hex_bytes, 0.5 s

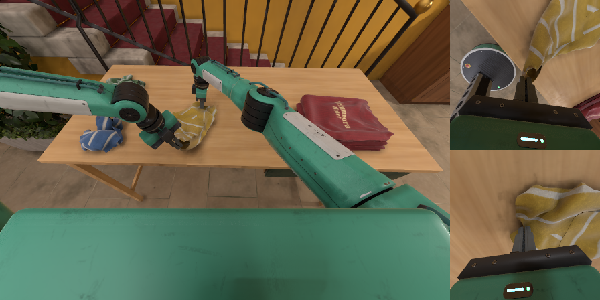R -122 546 624, -13 99 0, -1 0 -100, 2. L -167 441 301, 26 96 8, 68 -24 69, 2. Base. Head 0 57. Camera 1383, 0 84 54, 100 0 0

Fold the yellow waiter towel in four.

88182A69D800800800FFF801804802800800800FA9800800800800800
